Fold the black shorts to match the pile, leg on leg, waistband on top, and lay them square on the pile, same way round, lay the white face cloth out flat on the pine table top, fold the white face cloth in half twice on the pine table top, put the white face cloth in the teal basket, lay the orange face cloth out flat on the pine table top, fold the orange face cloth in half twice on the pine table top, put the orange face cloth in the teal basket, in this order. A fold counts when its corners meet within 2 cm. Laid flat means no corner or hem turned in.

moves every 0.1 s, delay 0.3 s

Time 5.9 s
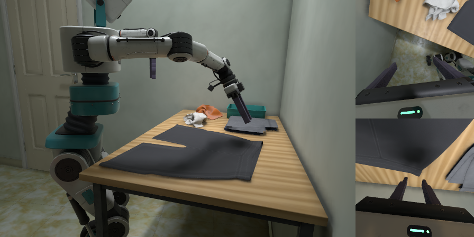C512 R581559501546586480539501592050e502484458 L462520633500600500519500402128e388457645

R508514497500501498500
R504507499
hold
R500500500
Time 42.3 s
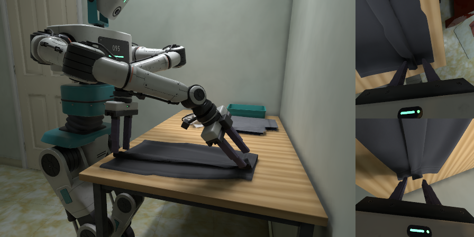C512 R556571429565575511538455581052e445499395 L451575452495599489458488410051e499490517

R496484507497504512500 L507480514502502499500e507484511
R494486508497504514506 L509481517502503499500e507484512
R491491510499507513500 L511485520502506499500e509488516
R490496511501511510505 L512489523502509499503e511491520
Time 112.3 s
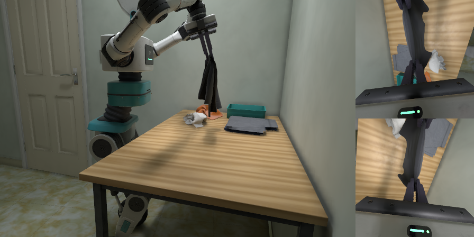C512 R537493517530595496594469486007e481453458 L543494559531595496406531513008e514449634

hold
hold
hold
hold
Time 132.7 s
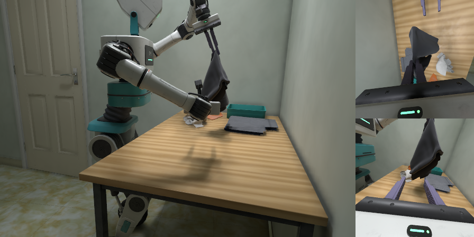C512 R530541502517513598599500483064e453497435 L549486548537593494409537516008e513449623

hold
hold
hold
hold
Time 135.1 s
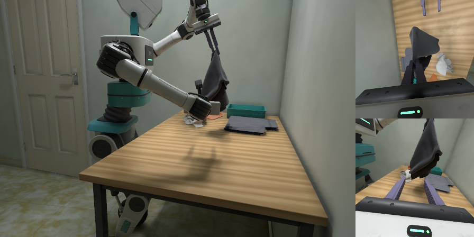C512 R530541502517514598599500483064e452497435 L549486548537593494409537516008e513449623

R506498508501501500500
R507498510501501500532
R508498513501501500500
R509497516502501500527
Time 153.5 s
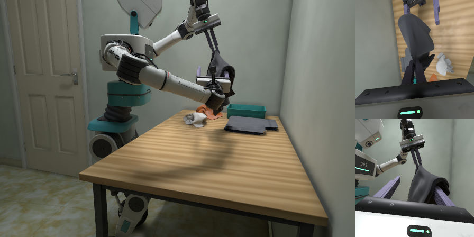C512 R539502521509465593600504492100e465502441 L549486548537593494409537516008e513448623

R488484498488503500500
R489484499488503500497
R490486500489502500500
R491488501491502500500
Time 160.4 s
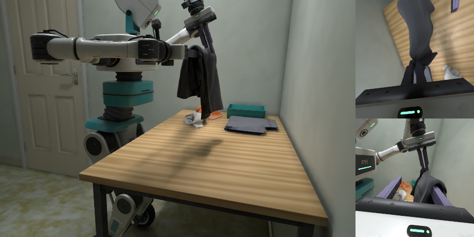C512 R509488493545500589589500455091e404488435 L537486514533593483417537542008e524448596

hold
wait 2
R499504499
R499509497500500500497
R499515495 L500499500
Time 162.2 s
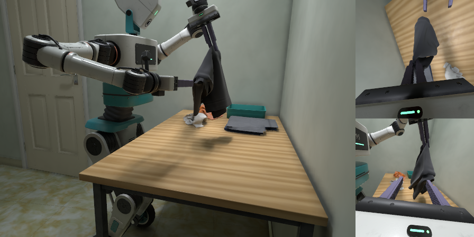C512 R506516486556507582582500443081e396490436 L542483519534593483416538539008e526448601

R502498505496506503500 L513494510495486501500
R503497506497507504500 L514494511495486502500
R504497508497507504497 L514494511494487502500
R505496510496506503500 L514493510494487501500e500497510
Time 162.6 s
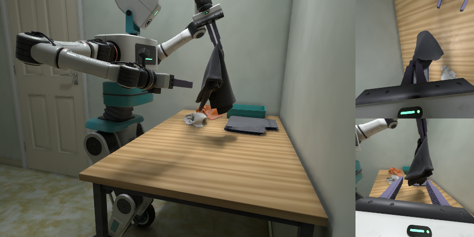C512 R506517487564514576576501435081e390488438 L548481524534592482409538519008e528448605

R505494512496506503500 L515493510494486501500e500497509
R506493513497506503500 L515493510494486502500e501498508
R507492515497506503500 L516494510494487502500e501499507
R509490517497507504500 L516494510495487502500
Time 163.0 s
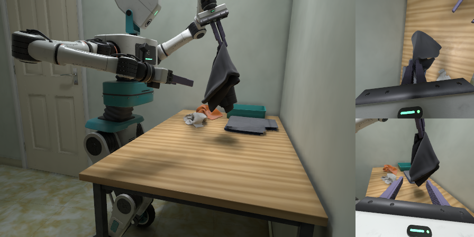C512 R508515490570522568569501428081e387487440 L554478528536592481407536497008e528448609

R510488518497507504500 L516494510495487501500
R509488518497505503500 L515494509495488501500
R509489516498505502500 L514495507495490501500
R507491512499504502500 L510496505497493501500
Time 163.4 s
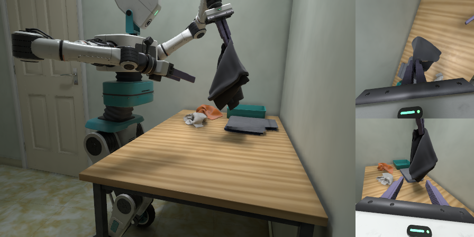C512 R511512497575529559562501421078e387487439 L561476533536591481408531475008e529448612

R505494508499502501500 L506497503498495500500
R502497504
R500499501500501500500
R500500500 L500499500
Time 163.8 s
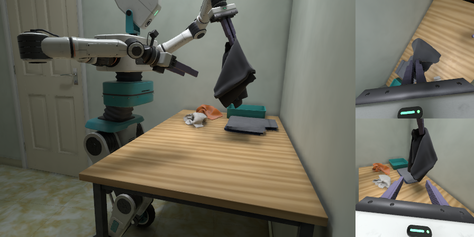C512 R515507503578534553556500417078e394488437 L567474536537591481413527460008e529448614

hold
hold
hold
hold
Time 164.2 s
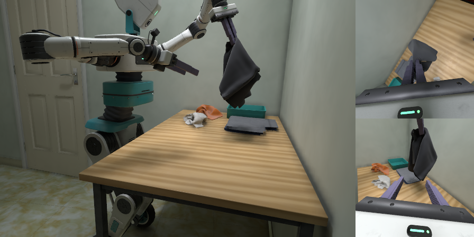C512 R515506505578534552555500417078e395488437 L568474536538591481414527458008e529448614

hold
hold
hold
hold
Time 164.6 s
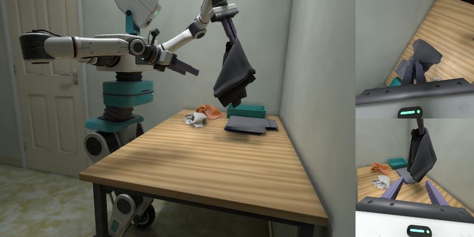C512 R515506505578534552555500417078e395488437 L568474536538591481414527458008e529448614

hold
hold
hold
hold
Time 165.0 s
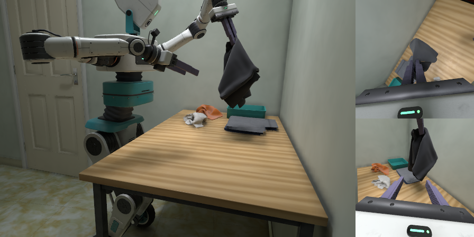C512 R516506504578534552555500417078e395488437 L568474536538591481414527458008e529448614

hold
hold
hold
hold
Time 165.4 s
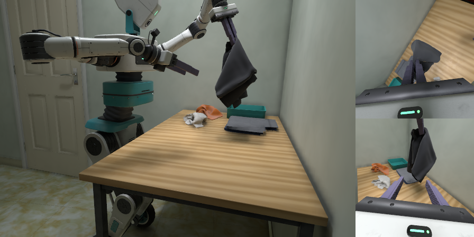C512 R516506504578534552555500417078e395488437 L568474536538591481414527458008e529448614

hold
hold
hold
hold
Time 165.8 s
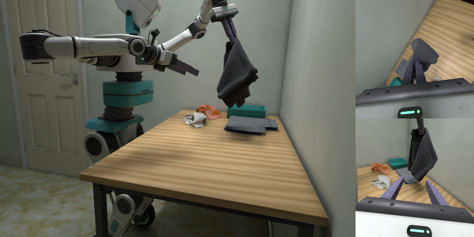C512 R516506504578534552555500417078e395488437 L568474536538591481414527458008e529448614

hold
hold
hold
hold
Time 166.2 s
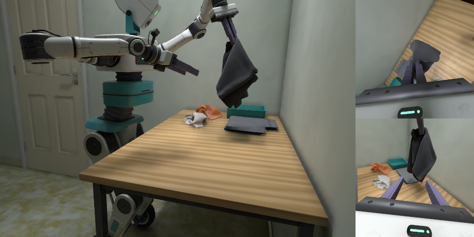C512 R516506504578534552555500417078e395488437 L568474536538591481414527458008e529448614

hold
hold
hold
hold
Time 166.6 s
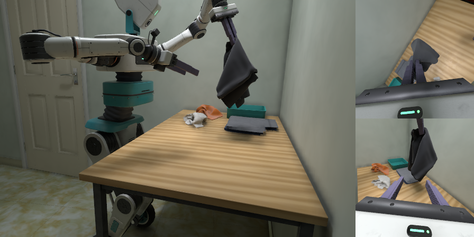C512 R516506504578534552555500417078e395488437 L568474536538591481414527458008e529448614

hold
hold
hold
hold
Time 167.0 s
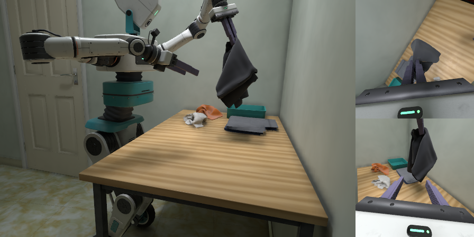C512 R516506504578534552555500417078e395488437 L568474536538591481414527458008e529448614

hold
hold
hold
hold
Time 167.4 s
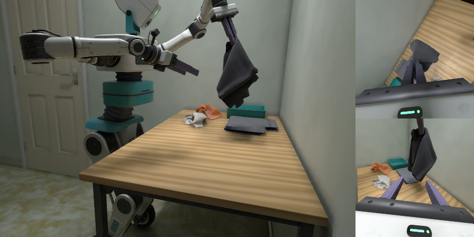C512 R516506504578534552555500417078e395488437 L568474536538591481414527458008e529448614

hold
hold
hold
hold
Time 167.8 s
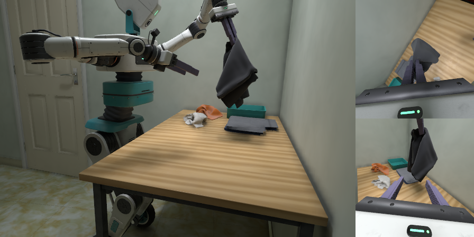C512 R516506504578534552555500417078e395488437 L568474536538591481414527458008e529448614

hold
hold
hold
hold
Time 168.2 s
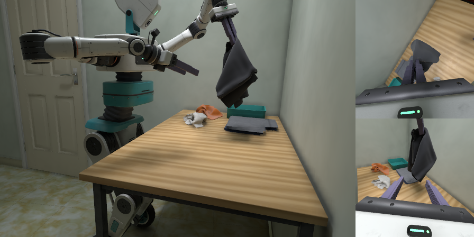C512 R516506504578534552555500417078e395488437 L568474536538591481414527458008e529448614

hold
hold
hold
hold
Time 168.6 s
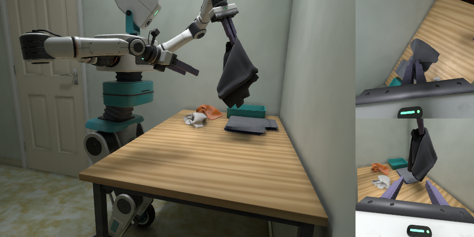C512 R516506504578534552555500417078e395488437 L568474536538591481414527458008e529448614

hold
hold
hold
hold
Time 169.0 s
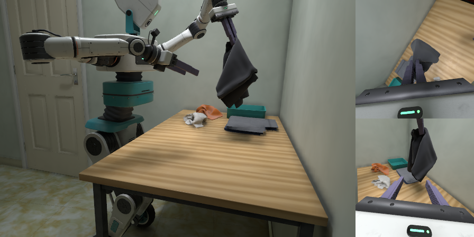C512 R516506504578534552555500417078e395488437 L568474536538591481414527458008e529448614

hold
hold
hold
hold
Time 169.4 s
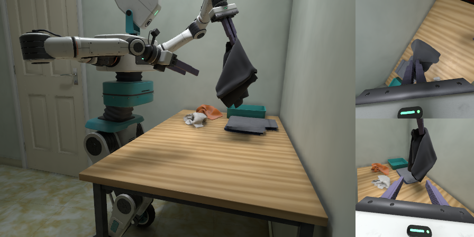C512 R516506504578534552555500417078e395488437 L568474536538591481414527458008e529448614

hold
hold
hold
hold
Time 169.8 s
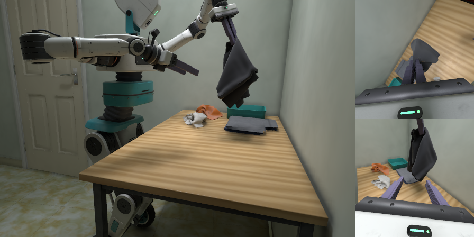C512 R516506504578534552555500417078e395488437 L568474536538591481414527458008e529448614

hold
hold
hold
hold
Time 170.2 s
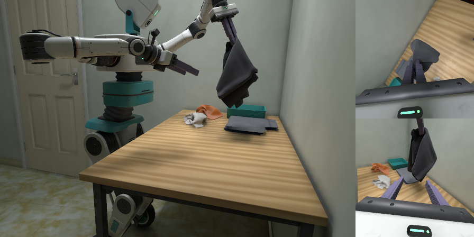C512 R516506504578534552555500417078e395488437 L568474536538591481414527458008e529448614

hold
hold
hold
hold
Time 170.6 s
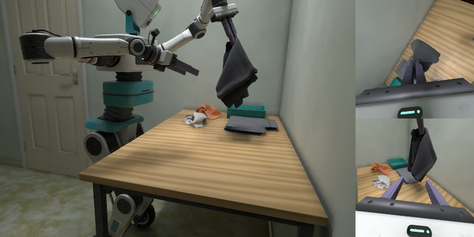C512 R516506504578534552555500417078e395488437 L568474536538591481414527458008e529448614

hold
hold
hold
hold
hold
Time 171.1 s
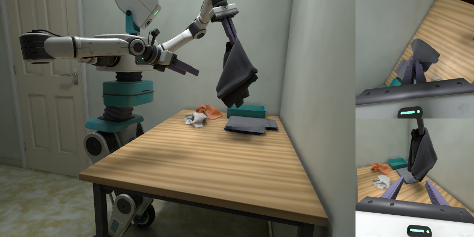C512 R516506504578534552555500417078e395488437 L568474536538591481414527458008e529448614

hold
hold
hold
hold
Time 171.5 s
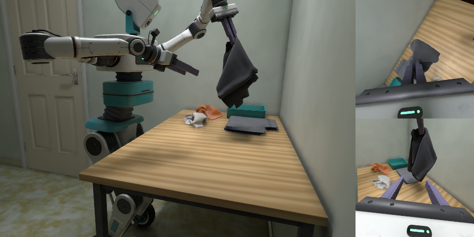C512 R516506504578534552555500417078e395488437 L568474536538591481414527458008e529448614

hold
hold
hold
hold
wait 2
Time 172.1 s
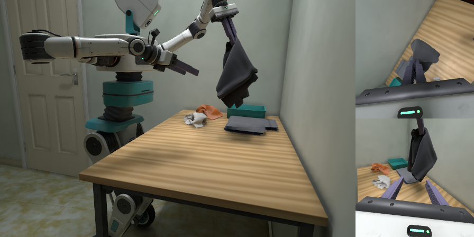C512 R516506504578534552555500417078e395488437 L568474536538591481414527458008e529448614

hold
R503499503500501500497
R507497507
R512495512500502499500
R516494516501504499496e530502495
R520493521501505499500e539502495
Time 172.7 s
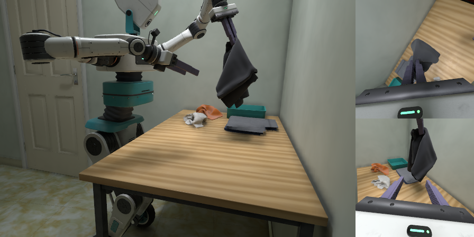C512 R516506505579534551555500416078e396488436 L568474536538591481414527458008e529448614

R522493524501505498497
R523494525501506498500
R523494525501506498497
R523495526501506498500
